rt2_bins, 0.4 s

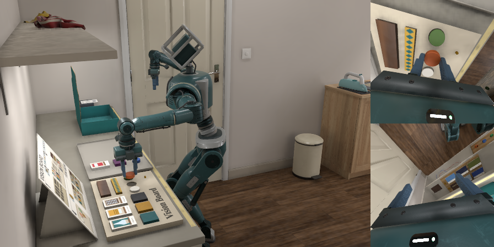R 280 -360 204, 0 0 -100, 0 100 0, 110. L 247 665 69, -1 0 -100, -90 -43 1, 38. Base. Camera -96 2038 767, 7 -94 -33, -100 -7 -2

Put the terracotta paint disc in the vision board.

0 128 128 128 128 128 128 0 124 135 123 128 128 128 186 128 128 128
